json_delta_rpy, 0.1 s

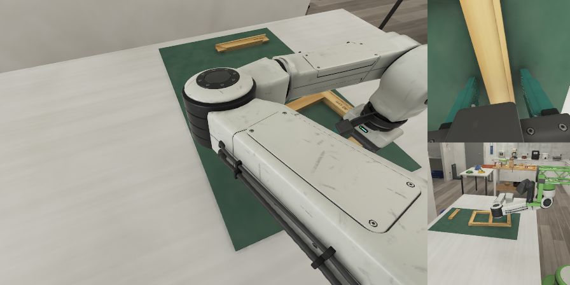R 623 -229 18, 0 0 -100, -99 -15 0, 62. Base. Camera 509 171 427, 52 -19 -83, -34 -94 0

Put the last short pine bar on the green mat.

{"arm": {"position": {"x": 0.0, "y": 0.0, "z": 7.9}}}
